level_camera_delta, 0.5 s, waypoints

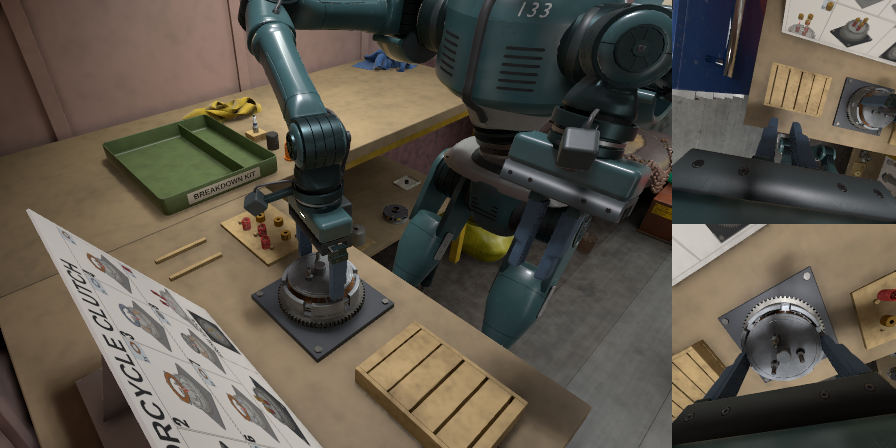R -29 440 496, -1 100 0, -47 -1 88, 98. L 201 296 343, -19 97 -17, -67 0 74, 18. Base. Camera 515, -1 58 81, 100 1 0

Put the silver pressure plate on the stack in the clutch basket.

R501506500500500500490 L500500500 B500500500
